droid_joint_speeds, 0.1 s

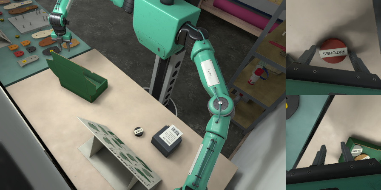R joints 110 71 -123 112 91 -75 -4, 502 -413 162, -1 -1 -100, -69 72 0, 40. L joints 79 55 -112 41 111 -66 -53, 626 691 19, -1 -1 -100, 57 82 -1, 92. Torso joints 668. Base. Camera 921 628 987, -51 -40 -76, -71 69 11

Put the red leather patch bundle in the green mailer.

[0.00, 0.00, 0.00, 0.00, 0.00, 0.00, 0.00, 0.64, 0.00, 0.00, 0.00, 0.00, 0.00, 0.00, 0.00, 0.16, 0.000, 0.000, 0.000, 0.00]
